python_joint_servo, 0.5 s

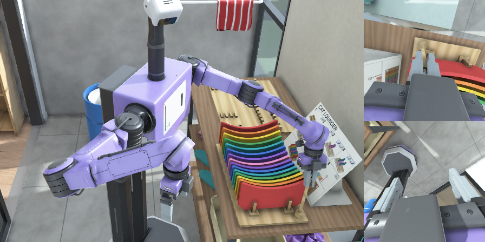R joints 80 101 128 122 -13 -147 85, 328 -429 419, 0 0 -100, 0 -100 0, 94. L joints 77 11 106 47 -74 -92 2, 675 62 211, 14 -23 -96, -86 -51 0, 11. Torso joints 833. Base. Camera 619 -1103 1244, -31 75 -59, 91 41 4
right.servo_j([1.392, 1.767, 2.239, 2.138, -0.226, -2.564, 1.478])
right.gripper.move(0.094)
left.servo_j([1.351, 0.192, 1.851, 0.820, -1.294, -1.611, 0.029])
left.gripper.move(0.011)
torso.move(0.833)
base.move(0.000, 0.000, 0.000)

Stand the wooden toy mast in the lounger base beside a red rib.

right.servo_j([1.388, 1.760, 2.241, 2.133, -0.225, -2.569, 1.483])
left.servo_j([1.333, 0.175, 1.835, 0.782, -1.305, -1.573, -0.006])
left.gripper.move(0.007)
